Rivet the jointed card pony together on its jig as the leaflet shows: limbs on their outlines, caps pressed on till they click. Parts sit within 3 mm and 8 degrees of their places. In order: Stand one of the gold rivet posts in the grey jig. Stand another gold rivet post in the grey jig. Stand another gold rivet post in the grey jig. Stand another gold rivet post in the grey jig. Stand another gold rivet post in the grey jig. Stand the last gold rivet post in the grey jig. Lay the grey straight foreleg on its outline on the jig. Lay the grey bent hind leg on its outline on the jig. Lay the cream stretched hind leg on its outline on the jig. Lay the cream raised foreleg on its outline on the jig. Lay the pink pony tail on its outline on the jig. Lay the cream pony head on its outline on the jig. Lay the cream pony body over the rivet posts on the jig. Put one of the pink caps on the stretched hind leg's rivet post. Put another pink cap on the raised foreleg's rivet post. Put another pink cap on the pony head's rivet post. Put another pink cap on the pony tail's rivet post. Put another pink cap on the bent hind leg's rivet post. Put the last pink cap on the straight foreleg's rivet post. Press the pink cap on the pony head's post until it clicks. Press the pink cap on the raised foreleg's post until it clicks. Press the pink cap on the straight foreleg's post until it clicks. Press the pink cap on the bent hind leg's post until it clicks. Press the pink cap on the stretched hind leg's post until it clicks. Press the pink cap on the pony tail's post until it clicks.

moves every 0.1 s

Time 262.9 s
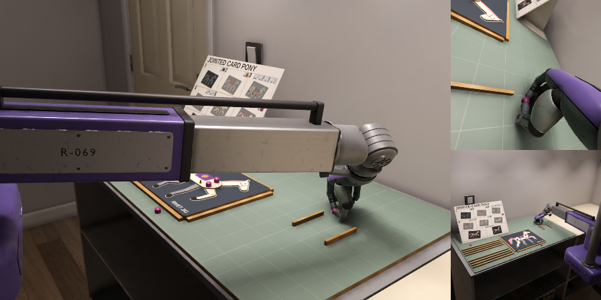C519 R563612462500600500491500600000t518535603i519560604m506534582r492531574l483531566e546558427

R499496499m501498496r500499496l501499496
Rm501499496r500499496l501499496
Rm500499496r500499496l501499496
R500499499t500504498m500499496r500499496l501500497
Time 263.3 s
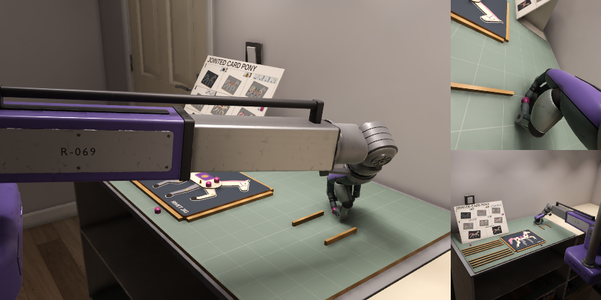C519 R563611462500600500491500600000t518535604i519560604m507532577r492529570l484530560e546558427

Rm500499496r500499496
R500498499m500499496r500499496l500501499
R499490499
R497479500m500500497r500500497l500501499
R490468505500499500500
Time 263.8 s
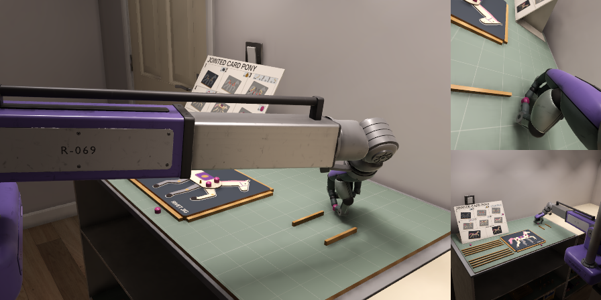C519 R563608462500600500491500600000t518536604i519560604m507531572r492528566l483531558e545555427

R480464512
R465472523500497500500m500501498r499500497l501500500
R452486532500496500500
R444496537500496500500
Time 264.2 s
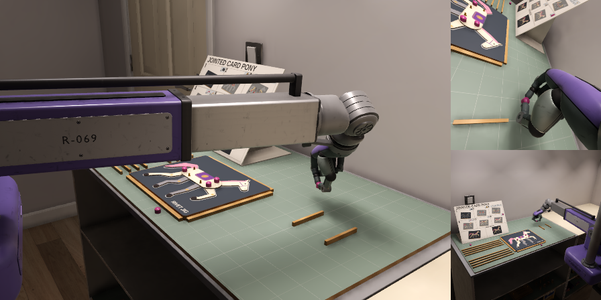C519 R552598470501600499488501599000t518536604i519560604m507532570r492528564l483531557e536547434

R442499539501496501500
R442499538501496501500
R442499539501496501500
R442499538500496500500
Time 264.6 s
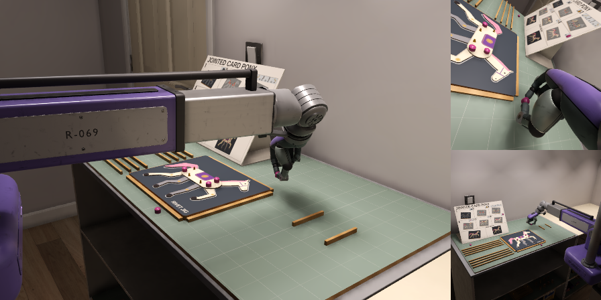C519 R531598485500600500483500599000t518536604i519560604m507532569r492528564l483531557e517546445

R442499538500495500500
R443499537500495500500
R443499538501496501500
R443499538501496501500
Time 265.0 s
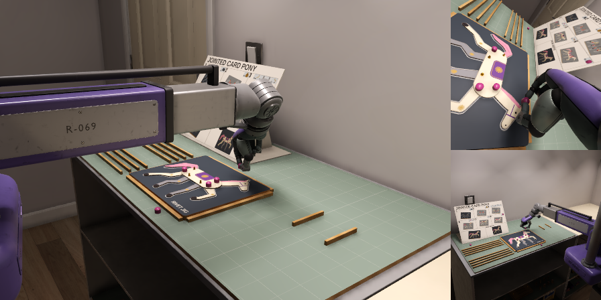C519 R509598499501600499477501597000t518536604i519560604m507532569r492528564l483531557e499546457

R443500538501496501500
R446502536501496500500
R450505532501496500500
R459507526
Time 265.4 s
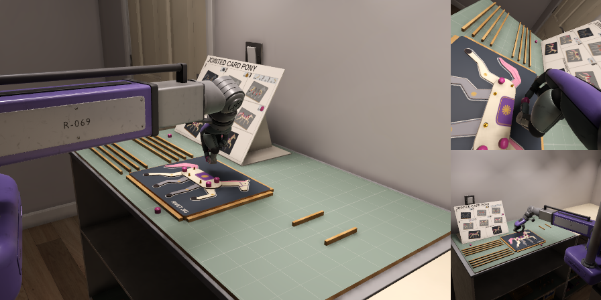C519 R488599513501600499472501596000t518536604i519560604m507532569r492528564l483531557e483547469

R470507519501498501500
R484505510
hold
R499500499
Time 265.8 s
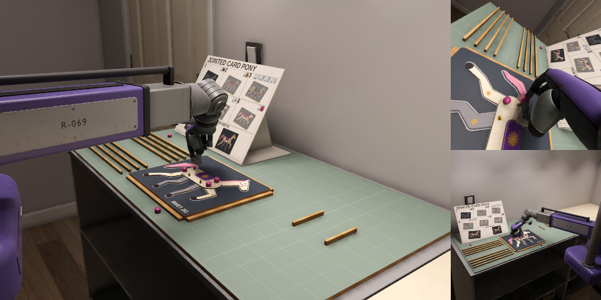C519 R481601518500600500471500596000t518536604i519560604m507532569r492528564l483531557e477549473

R500499499
hold
R500501499
R500505499
R500508499
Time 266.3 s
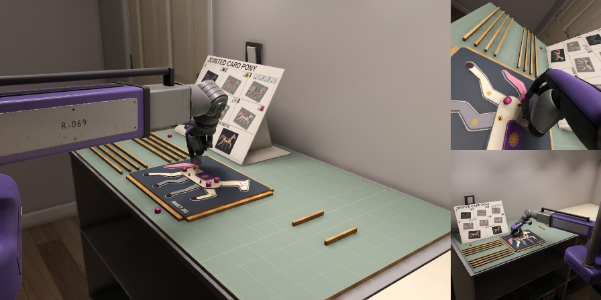C519 R480602518500600500471500596000t518536604i519560604m507532569r492528564l483531557e477550473

R500508499
R500507499
R500506499
R500505499
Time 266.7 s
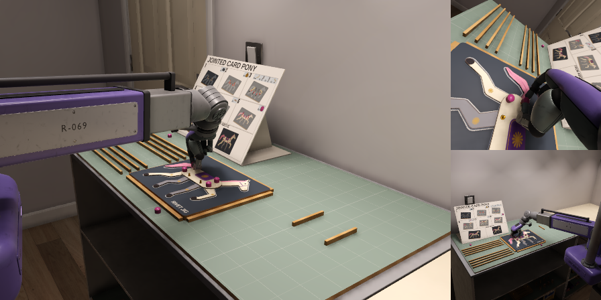C519 R481605518500600500471500596000t518536604i519560604m507532569r492528564l483531557e477553473

hold
hold
hold
R500500499t500506497i501493496m500500502r500501499l500500501
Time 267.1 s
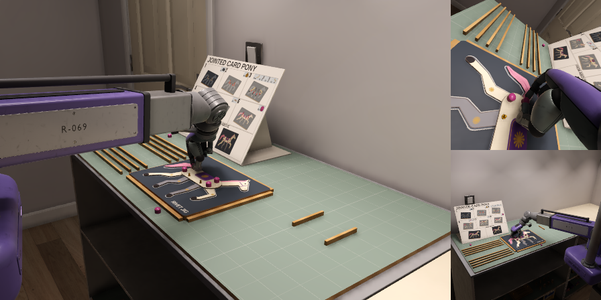C519 R481606518500600500471500596000t518536604i519560604m507532569r492528564l483531557e477553473

Rt500507497r500501500l500500502
Rt500502499i500498499m500500501l500500501
R500500498t500499500i500501500m500500499r500499500l501500500
hold
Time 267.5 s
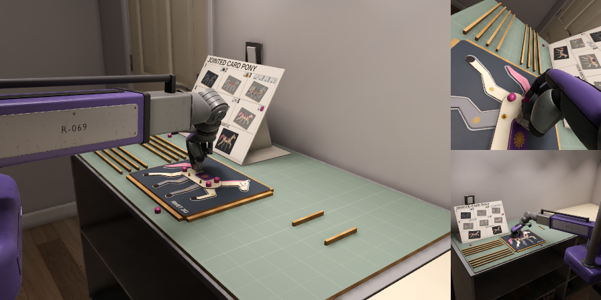C519 R481607518500600500471500596000t517535604i518561604m507532571r492529565l483531557e477554473

R500499499t500498500i500501500
Ri500501500
Rt501496501i500503500
Rt500495501i499504501m500501505r500500503l500500502
